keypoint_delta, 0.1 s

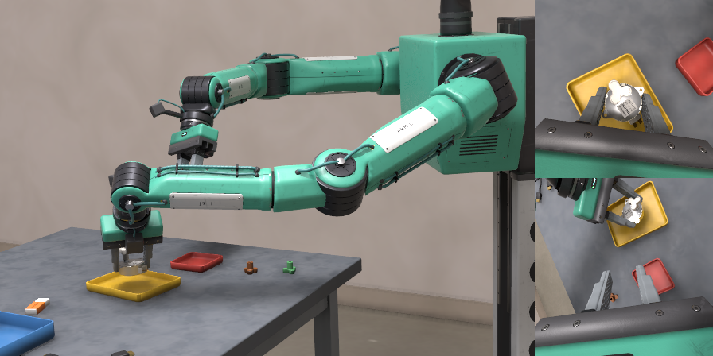R -181 354 1733, -17 86 -48, -65 27 71, 35. L -288 481 1638, -15 83 54, 96 0 27, 49. Camera 1381, -1 19 98, 100 5 0

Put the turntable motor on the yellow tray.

R500500500500499501500500501 L501500501487501497507500502
